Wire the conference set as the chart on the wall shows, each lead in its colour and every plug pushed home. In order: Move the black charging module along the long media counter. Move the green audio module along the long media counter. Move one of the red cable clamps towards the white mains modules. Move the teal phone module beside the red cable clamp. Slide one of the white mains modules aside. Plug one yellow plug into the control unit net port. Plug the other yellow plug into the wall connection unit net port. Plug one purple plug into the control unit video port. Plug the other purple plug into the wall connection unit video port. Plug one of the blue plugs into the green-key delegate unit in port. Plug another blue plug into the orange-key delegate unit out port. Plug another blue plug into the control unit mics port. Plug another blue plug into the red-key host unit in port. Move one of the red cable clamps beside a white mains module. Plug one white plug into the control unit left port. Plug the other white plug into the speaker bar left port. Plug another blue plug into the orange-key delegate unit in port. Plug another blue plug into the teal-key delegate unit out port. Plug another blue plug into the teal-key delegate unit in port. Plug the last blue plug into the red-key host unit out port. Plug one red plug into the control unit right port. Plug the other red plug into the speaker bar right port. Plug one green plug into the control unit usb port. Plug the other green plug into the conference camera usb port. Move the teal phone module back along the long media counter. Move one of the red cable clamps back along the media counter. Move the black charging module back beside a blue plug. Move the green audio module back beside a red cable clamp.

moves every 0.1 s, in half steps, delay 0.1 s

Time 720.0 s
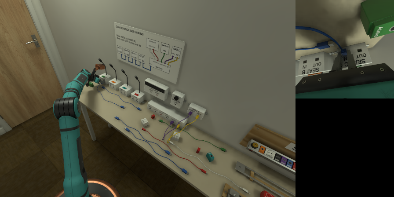C541 R399711556544570557421500561015

R499496497
hold
hold
hold
R501496498500500500515
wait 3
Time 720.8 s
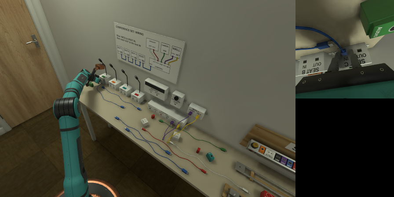C541 R399711556544570556421500561030

R499492496
R495480488500502500500
R489466475500504500500
R486450447502510501500
R487444416502516501500
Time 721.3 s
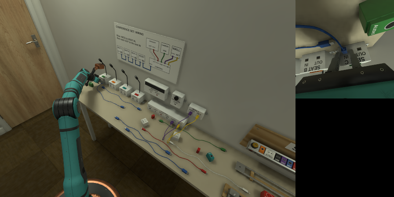C541 R399708555545570556422500562030

R498454382502528501500
R511470356501538498500
R527488345501546498500
R540496343499550497503
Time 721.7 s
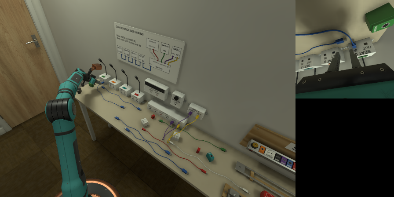C541 R398702538552569550431499573030

R554498347498554499500
R563498356498556499500
R571500365498556499500
R579500374498556499500
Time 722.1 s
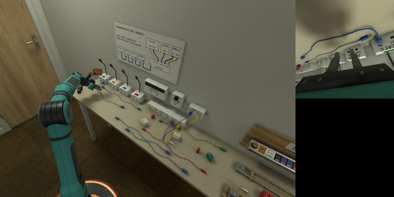C541 R406702516563569534453499588033

R583500380498556499500
R586498385498556499500
R588498390499558497500
R591498395499558497500
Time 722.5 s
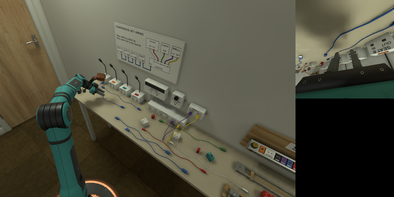C541 R419703498571569515480499598033

R597500403499556497500
R605500414498556499500
R614500428498556499500
R622500441498556499500
